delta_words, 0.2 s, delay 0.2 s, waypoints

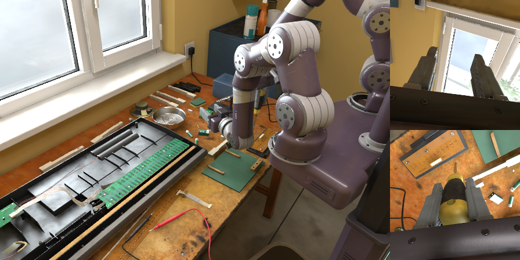R 262 587 1043, 0 100 0, -82 0 -58, 32. L 77 620 1031, -44 6 90, -90 0 -44, 50. Base. Camera 1553, 2 57 82, 100 -4 0

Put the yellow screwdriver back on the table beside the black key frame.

R left 10 up 2 away 20 ccw 48 close 32 L near 1 cw 1 B500500500
